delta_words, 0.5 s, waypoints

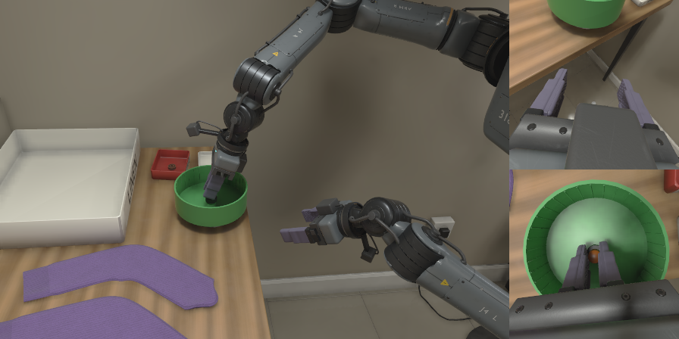R -72 586 779, -34 94 -2, -7 0 100, 17. L 126 592 675, -65 57 51, 61 0 79, 75. Base. Camera 649, 3 56 83, 100 -5 0

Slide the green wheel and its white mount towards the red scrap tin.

R up 4 tipaway 0 close 17 L right 0 close 1 B500500500
